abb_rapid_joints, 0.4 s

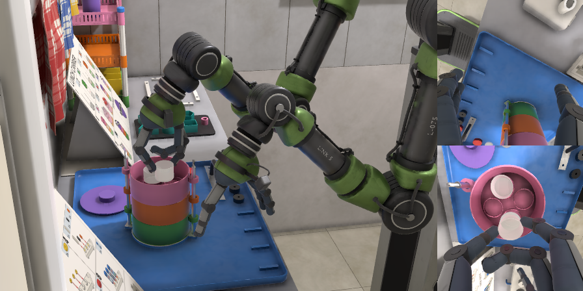R joints -33 28 104 -15 -94 -164, 561 61 193, 0 -1 -100, -98 -19 0, 9, tips 0 -25 146, 12 24 148, -12 -22 98. L joints -9 -2 136 -20 -97 -158, 440 199 136, 0 0 -100, 93 37 0, 126, tips 0 79 143, 12 -78 144, -12 -79 144. Torso joints 586. Base. Camera 660 1103 761, -18 -87 -45, -98 19 2
T_ROB_R: MoveAbsJ [-33.3,28.2,104.1,-14.7,-94.3,-163.7], vmax, fine, tool0;
T_ROB_R: g_MoveTo 9.0;
T_ROB_R: Set_thumb [0.0,-25.2,145.6];
T_ROB_R: Set_index [11.5,23.8,147.9];
T_ROB_R: Set_middle [-11.5,-22.1,97.7];
T_ROB_L: MoveAbsJ [-9.5,-2.4,135.9,-19.7,-97.4,-157.6], vmax, fine, tool0;
T_ROB_L: g_MoveTo 126.1;
T_ROB_L: Set_thumb [0.0,79.3,143.2];
T_ROB_L: Set_index [11.5,-78.1,144.1];
T_ROB_L: Set_middle [-11.5,-78.8,144.4];
Set_torso [585.8];
Set_base [0.0,0.0,0.0];

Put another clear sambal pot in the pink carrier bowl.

T_ROB_R: MoveAbsJ [-34.3,26.1,102.2,-14.5,-90.6,-162.4], vmax, fine, tool0;
T_ROB_R: g_MoveTo 0.0;
T_ROB_R: Set_thumb [0.0,-21.6,144.9];
T_ROB_R: Set_index [11.5,19.4,146.8];
T_ROB_R: Set_middle [-11.5,-22.2,98.0];
T_ROB_L: Set_thumb [0.0,79.6,143.1];
T_ROB_L: Set_index [11.5,-79.0,144.2];
T_ROB_L: Set_middle [-11.5,-79.0,144.2];
Set_base [0.1,0.0,0.0];
